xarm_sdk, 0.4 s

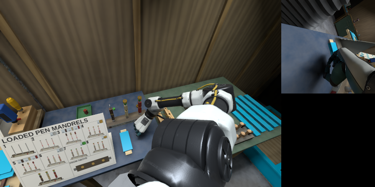R 249 -406 817, 31 0 -95, 6 100 2, 1, tips 18 34 106, 18 57 108, 7 44 67, -10 41 60, -21 40 55. Base. Head -58 45. Camera 33 -75 1552, 38 -60 -71, -85 -53 0
arm.set_servo_cartesian([248.6, -405.8, 817.1, 178.7, 18.2, 176.3])
arm.set_gripper_position(13)
arm.move_thumb(18.0, 34.0, 106.0)
arm.move_index(18.4, 57.0, 108.2)
arm.move_middle(6.6, 43.9, 67.1)
arm.move_ring(-10.3, 40.9, 60.3)
arm.move_little(-21.3, 40.0, 54.6)
base.move(0.0, 0.0, 0.0)
head.move(-57.8, 44.8)

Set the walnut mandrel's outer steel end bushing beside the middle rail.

arm.set_servo_cartesian([262.0, -401.0, 817.0, 178.4, 34.7, 183.7])
arm.set_gripper_position(0)
arm.move_thumb(18.0, 35.9, 104.9)
arm.move_index(19.5, 53.7, 106.4)
arm.move_middle(6.6, 43.9, 67.0)
arm.move_ring(-10.5, 41.3, 60.3)
arm.move_little(-20.8, 40.0, 54.4)
base.move(0.0, 0.1, 0.0)
